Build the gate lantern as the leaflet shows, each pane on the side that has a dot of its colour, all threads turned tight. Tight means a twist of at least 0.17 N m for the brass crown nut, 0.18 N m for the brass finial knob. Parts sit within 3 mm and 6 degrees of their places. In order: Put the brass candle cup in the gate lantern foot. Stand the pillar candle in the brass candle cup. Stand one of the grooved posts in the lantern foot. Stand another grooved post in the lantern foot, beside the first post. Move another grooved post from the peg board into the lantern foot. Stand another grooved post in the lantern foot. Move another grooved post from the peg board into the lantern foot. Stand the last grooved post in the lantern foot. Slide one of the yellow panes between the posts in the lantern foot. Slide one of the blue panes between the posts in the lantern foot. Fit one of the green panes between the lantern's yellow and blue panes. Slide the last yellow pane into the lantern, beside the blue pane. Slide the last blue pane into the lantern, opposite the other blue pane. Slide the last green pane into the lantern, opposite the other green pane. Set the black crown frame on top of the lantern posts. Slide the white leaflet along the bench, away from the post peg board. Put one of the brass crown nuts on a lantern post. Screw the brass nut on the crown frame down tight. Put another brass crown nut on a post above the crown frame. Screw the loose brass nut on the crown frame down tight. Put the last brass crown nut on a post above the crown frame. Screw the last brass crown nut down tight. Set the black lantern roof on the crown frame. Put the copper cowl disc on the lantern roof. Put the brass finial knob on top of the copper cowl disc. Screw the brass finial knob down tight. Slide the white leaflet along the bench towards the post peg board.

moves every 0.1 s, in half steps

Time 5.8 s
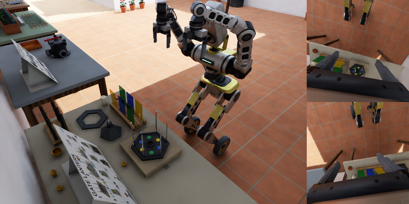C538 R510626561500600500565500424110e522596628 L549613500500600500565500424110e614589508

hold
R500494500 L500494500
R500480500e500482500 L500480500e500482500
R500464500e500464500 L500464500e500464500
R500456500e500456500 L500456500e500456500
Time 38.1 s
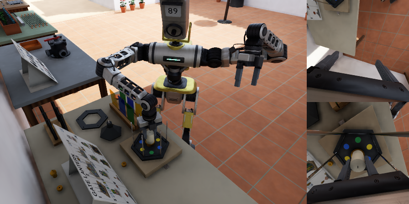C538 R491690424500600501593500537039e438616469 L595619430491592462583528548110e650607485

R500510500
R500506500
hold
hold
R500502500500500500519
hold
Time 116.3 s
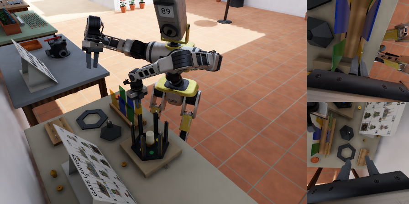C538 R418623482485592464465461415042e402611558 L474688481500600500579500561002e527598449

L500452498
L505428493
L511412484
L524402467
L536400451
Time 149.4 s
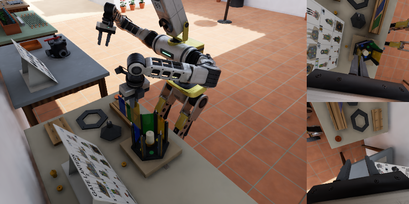C538 R417623556469592476427461444042e442611629 L475633415487598517579500561002e550601421

L500530500
hold
hold
hold
L498508500
L498518500
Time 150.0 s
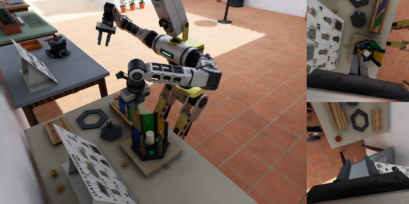C538 R417623556469592476427461444042e442611629 L475638415487598517579500561002e551603420

L500520498
L500516500
L498512500
L500510500
L500506500
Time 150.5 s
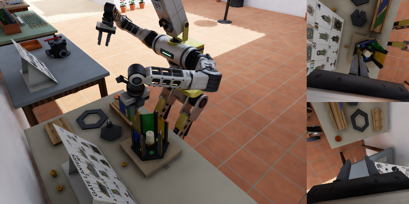C538 R417623556469592476427461444042e442611629 L475643415487598517579500561002e551605419

hold
hold
L500518500
L500542500
L500564500
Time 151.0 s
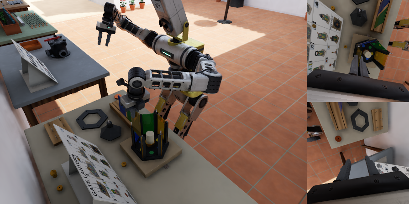C538 R417623556469592476427461444042e442611629 L475648415487598517579500561002e552607419

L500576500
L500582500e509526494
L500582500
L500578500
L500572500
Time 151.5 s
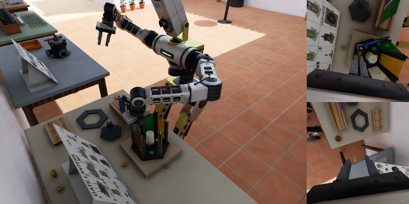C538 R417623556469592476427461444042e442611629 L475669415487598517579500561002e553614417

L500556500
L500538500
L500518500
hold
L500502500
hold
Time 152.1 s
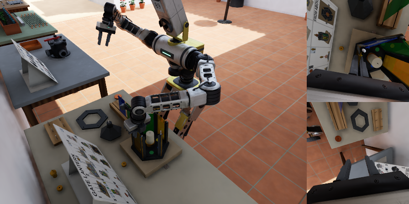C538 R417623556469592476427461444042e442611629 L475678415487598517579500561002e553618417

L500502500500500500518
hold
hold
hold
hold
hold
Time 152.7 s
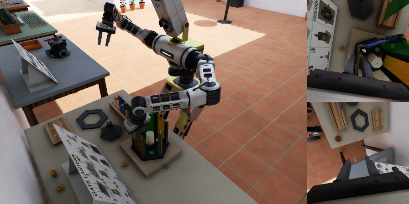C538 R417623556469592476427461444042e442611629 L475678415487598517579500561020e553618417

L500476500500500500510
L500450500
L500426502
L496418511
L484426544498500498500e483460509
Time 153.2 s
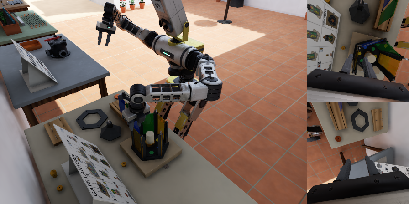C538 R417623556469592476427461444042e442611629 L474662417487598517579500561030e553613417

L472446578495500497500
L462478603493500495500
L458506612493500493500
L456524616493500493500
L456530616493500493500e426488528
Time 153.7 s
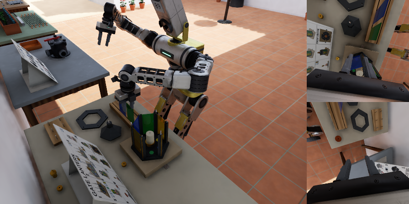C538 R417623556469592476427461444042e442611629 L464660445492599510579500561030e540607422

L458532616493500495500e418486538
L458530616493500495500
L458530614493500495500
L458530612493500495500
L461528605493500495500
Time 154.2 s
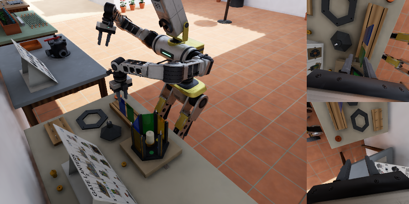C538 R417623556469592476427461444042e442611629 L453668473497600503579500561030e517605435

L465524594495500495500
L473520574497502496500
L481514552498502498500
L491506526498500500500
L498502509
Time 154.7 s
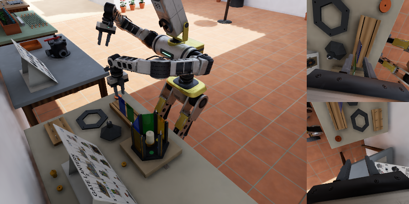C538 R417623556469592476427461444042e442611629 L447672491500600499579500561030e504607448

hold
hold
L500520500
L500542500
L500556498
L500558498
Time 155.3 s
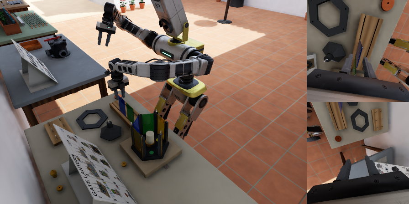C538 R417623556469592476427461444042e442611629 L447680490500600500579500561030e503610448

L500552500
L500538500e498512500
L500520498
L500506500
hold
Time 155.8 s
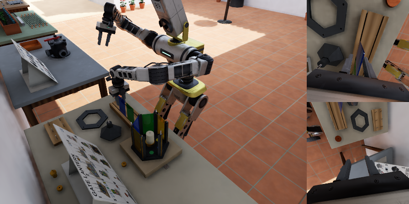C538 R417623556469592476427461444042e442611629 L447689490500600500579500561030e502614448

hold
L500498500502500500470
hold
hold
hold
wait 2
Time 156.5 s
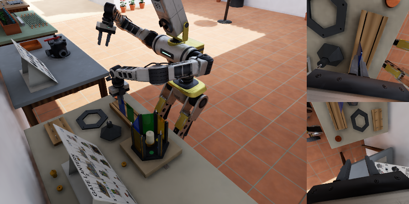C538 R417623556469592476427461444042e442611629 L447688490500600501579500561002e502614448

L502478500
L500452500
L500426500
L500408500
L500390500
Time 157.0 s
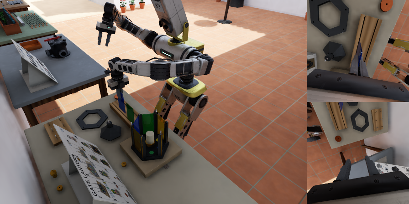C538 R417623556469592476427461444042e442611629 L447674490500600501579500561002e504607447

L500380498500498500500
L506386487500484500500
L512400475500468500500
L519426458500450500500
L525450447500434500500e543462478
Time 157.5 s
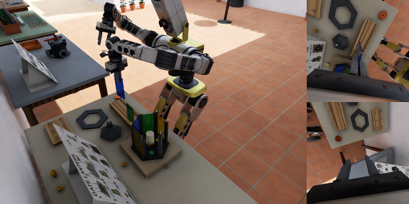C538 R417623556469592476427461444042e442611629 L449646485499600501564500577002e511594446

L527464440500428500500
L527464440500426498500
L527464440500426498500
L526466440500426500500
L526466440498426500500
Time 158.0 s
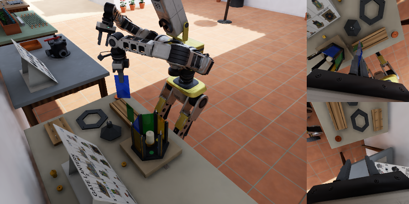C538 R417623556469592476427461444042e442611629 L457636469499600501500499600002e523587440

L528466442500428500500
L525466447500434500500
L521470451500442498500
L515478463500454498500e524482500
L511486473500466500500
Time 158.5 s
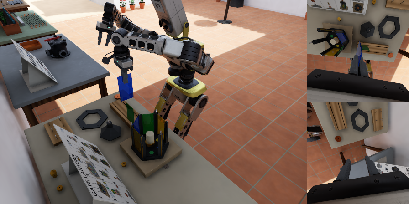C538 R417623556469592476427461444042e442611629 L463629455500600500446500584002e532582437

L508490486498482500500
hold
hold
hold
B500500501
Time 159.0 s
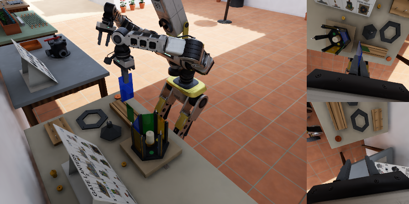C538 R417623556469592476427461444042e442611629 L464627454500600499439500579002e534581437

B502500508
B504500520
R500500498 B507500535
B510500548
R499500496 L502500498 B512501559
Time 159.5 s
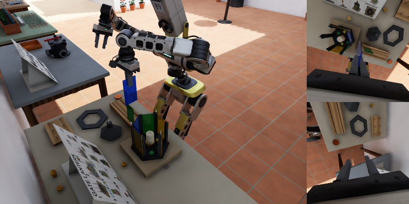C538 R414623543472592473433461437042e432611618 L471627445500600499432500573002e542581435

B513501567
L502500498 B514501572
B515501573
R500500500 B514501572
B513501567
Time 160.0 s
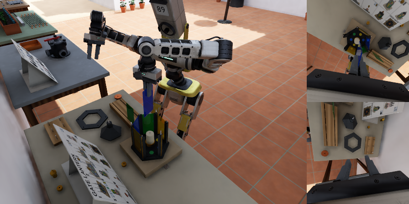C538 R412623508479592468449461423042e410611582 L491627427500600499416500555002e564581434

B512501560
B510500549
B507500537
R499500504 L498498502 B504500523
hold
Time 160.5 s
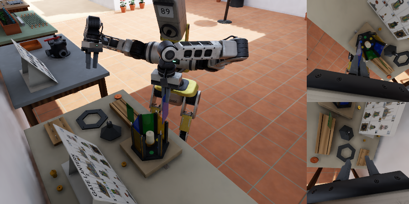C538 R418623481485592464465461415042e402611556 L510627416500600499407500538002e579581437

hold
L498502502 B500500500
L493520503
L489542506500502500500
L491550506
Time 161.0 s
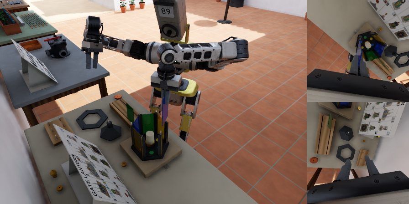C538 R418623480485592464465461415042e402611556 L509632417500600499408501538002e578583436

L496548503
L500528500
L500510500
hold
hold
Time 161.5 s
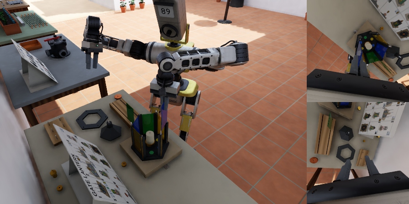C538 R418623480485592464465461415042e402611556 L508638417500600499408500538002e578585435

L500508500500500502500
L500516500
L502518500
L500514500
L500512500
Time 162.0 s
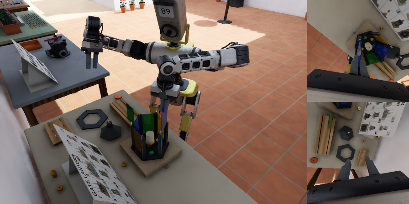C538 R418623480485592464465461415042e402611556 L508642417499600499408500538002e579586434

L500510500
L500506500
hold
hold
L500520500
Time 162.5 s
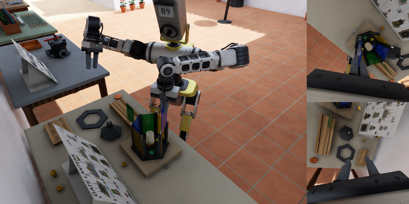C538 R418623480485592464465461415042e402611556 L508644417499600499408500538002e579587434

L500542500
L502564498
L500574500
L500582500e495526487
L500582500
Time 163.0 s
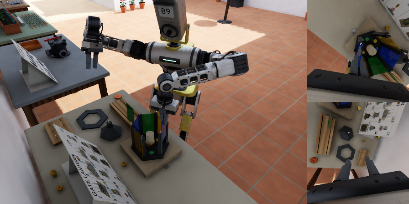C538 R418623480485592464465461415042e402611556 L508660417499600499408500538002e579593430

L500578502
L500572500
L500556500
L500538500
L500518500
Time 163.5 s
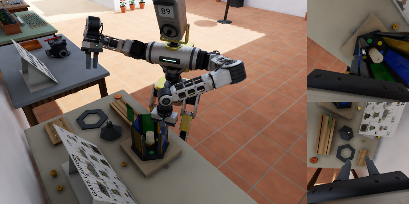C538 R418623480485592464465461415042e402611556 L508678417499600499408500538002e577600427

L500506500
hold
hold
L500502500500500500518
hold
hold
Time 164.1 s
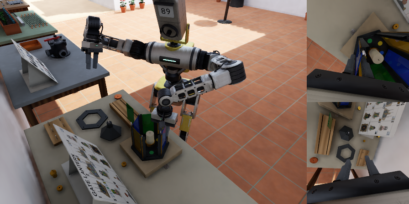C538 R418623480485592464465461415042e402611556 L508678417500600500408500538020e576601427

hold
hold
hold
L500474500500500500510
L500448500
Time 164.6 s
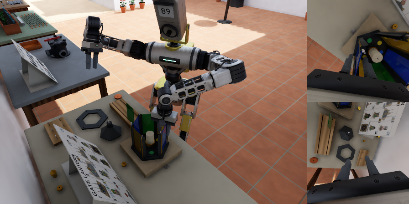C538 R418623480485592464465461415042e402611556 L508675417499600499408500538030e577600428

L498426500
L495422505500506500500
L476448527498530500500
L457482551494556503500e469486506
L443500566495572505500e458494504
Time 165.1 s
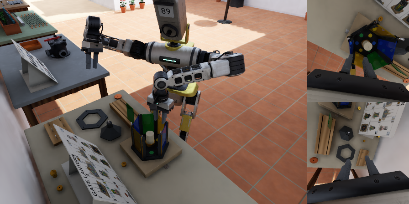C538 R418623480485592464465461415042e402611556 L503662423498600498418500557030e575594430

L437498569495578505500
L436496571495580507500
L436494573496580509500
L436494573498580509500
L436496573499580508500
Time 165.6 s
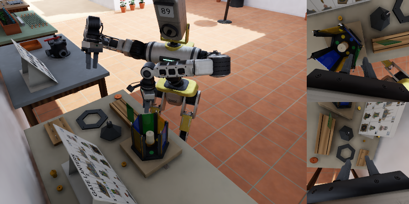C538 R418623480485592464465461415042e402611556 L485661444489599499486500599030e562595431

L436502573499580508500
L439512574501578508500
L441526574501576508500
L442536570503576507500e437538514
L447536565505570507500
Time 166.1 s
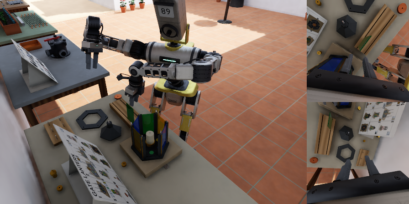C538 R418623480485592464465461415042e402611556 L468667463485598510555500583030e546603433

L452532560505562507500
L464526547503548506500
L474520533503534504500
L487510517500518502500
L497504505500506502500
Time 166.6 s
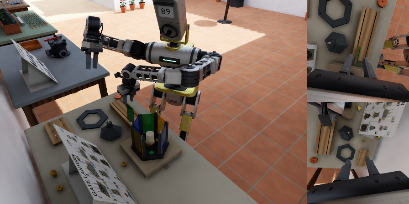C538 R418623480485592464465461415042e402611556 L461672473487598517579500561030e535611437

L500500500
L500500500500500500500
hold
L500504500
L502520498
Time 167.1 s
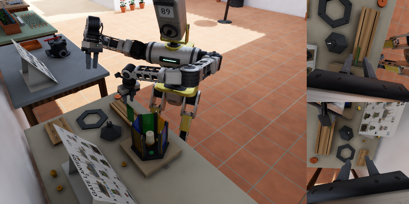C538 R418623480485592464465461415042e402611556 L461672473486598517580500561030e535611437

L502540498
L500556498500498500500
L498560498
L500552498
L500538498
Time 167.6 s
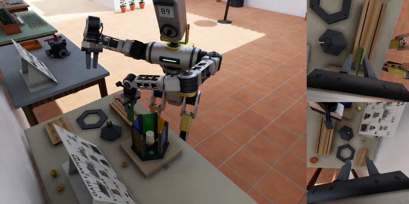C538 R418623480485592464465461415042e402611556 L461686472487598517579500561030e534618437

L500520500
hold
L500500500
hold
L500500500500500498470
L500500500
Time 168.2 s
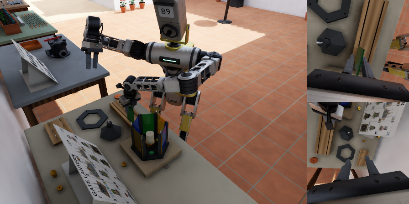C538 R418623480485592464465461415042e402611556 L461688472487598517579500561007e534619437

L500500500500500500500
hold
hold
hold
L500476500
L500448498
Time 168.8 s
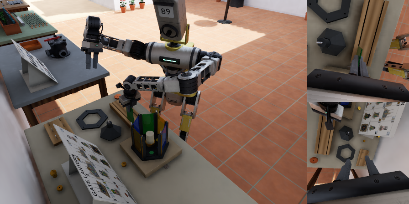C538 R418623480486592464465461415042e402611556 L461686472487598517579500561002e534618437

L503422493500496500500
L507406484500492500500
L515392469500486500500
L522386455500480500500
L525384447500476500500
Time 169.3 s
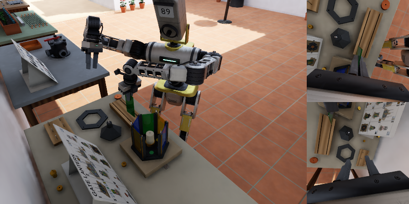C538 R418623480486592464465461415042e402611556 L464660466485598515572500569002e541605435

L526388444500474500500e542442498
L529394438500472500500e543442502
L533406427500468500500e547454499
L544436408500460500500
L551466391500452498500
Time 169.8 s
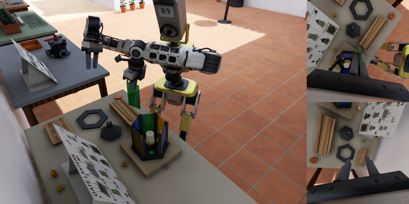C538 R418623480486592464465461415042e402611556 L471636450481598511553500585002e554593434

L555484382500448498500
L555488382500446500500
L558488383500446500500
L556490386500448498500
L545500404498458498500
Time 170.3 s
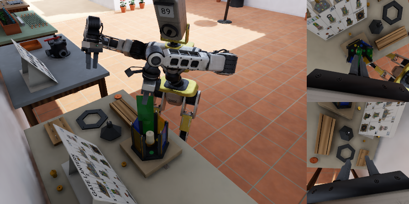C538 R418623480485592464465461415042e402611556 L488631415479598501502499600002e568593431

L532512431498470500500
L518530464498482500500
L506542489500494500500
L500530500
L500510500
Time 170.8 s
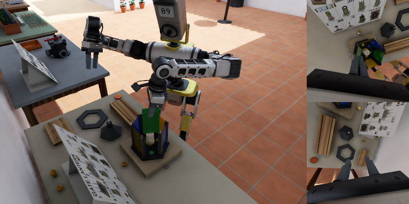C538 R418623480486592464465461415042e402611556 L493638406479598497487500599002e572596429

hold
hold
L498510500
L498518500
L500520500
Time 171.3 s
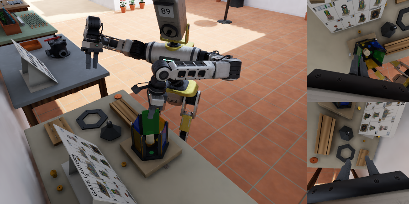C538 R418623480485592464465461415042e402611556 L493641406479598497487500599002e572597429

L500514500
L500512500
L500510500
L500506500
hold
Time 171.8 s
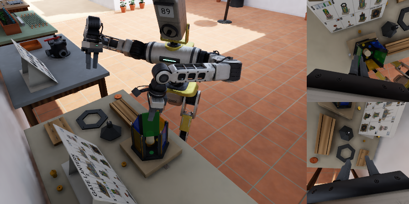C538 R418623480485592464465461415042e402611556 L493643406479598497487500599002e573599428

hold
L500520502
L500542500e506510497
L500562500
L500574500
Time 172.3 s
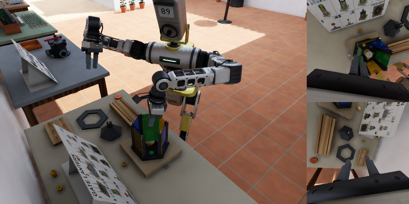C538 R418623480486592464465461415042e402611556 L493653406479598497487500599002e573601427

L500582500
L500582500
L500580500
L500572500
L500556500
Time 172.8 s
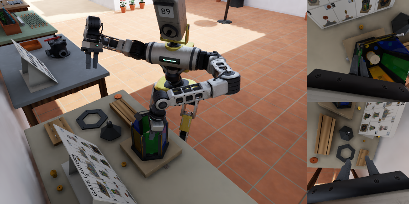C538 R418623480485592464465461415042e402611556 L493674406479598497487500599002e574611425

L500538500
L500518500
L500506502
hold
hold
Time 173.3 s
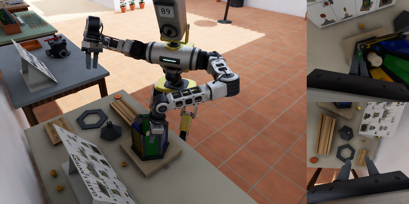C538 R418623480485592464465461415042e402611556 L493678406479598497487500599002e574613424

L500502500500500500518
hold
hold
hold
hold
hold
